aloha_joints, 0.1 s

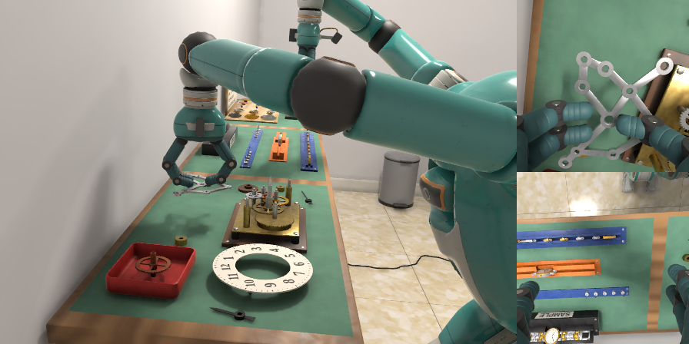R joints 150 98 -89 107 -61 110 134, 417 -338 213, 0 0 -100, 0 100 0, 126, tips 0 -75 146, 12 74 147, -12 74 147. L joints 126 46 -79 71 -79 94 -115, 603 82 66, 1 0 -100, -98 -20 -1, 20, tips 0 20 129, 12 -17 130, -12 -17 130. Torso joints 361. Base. Camera 445 903 355, 6 -95 -30, -100 -8 5
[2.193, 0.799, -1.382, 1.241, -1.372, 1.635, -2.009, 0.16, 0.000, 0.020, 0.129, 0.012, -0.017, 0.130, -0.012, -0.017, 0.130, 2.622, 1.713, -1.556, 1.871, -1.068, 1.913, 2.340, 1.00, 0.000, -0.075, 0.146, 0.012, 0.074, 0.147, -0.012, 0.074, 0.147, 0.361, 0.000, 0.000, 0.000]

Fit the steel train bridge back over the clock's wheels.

[2.254, 0.901, -1.358, 1.441, -1.298, 1.681, -1.907, 0.04, 0.000, 0.016, 0.127, 0.012, -0.013, 0.128, -0.012, -0.013, 0.128, 2.626, 1.712, -1.553, 1.869, -1.067, 1.918, 2.341, 1.00, 0.000, -0.075, 0.146, 0.012, 0.074, 0.147, -0.012, 0.074, 0.147, 0.359, 0.000, 0.000, 0.000]
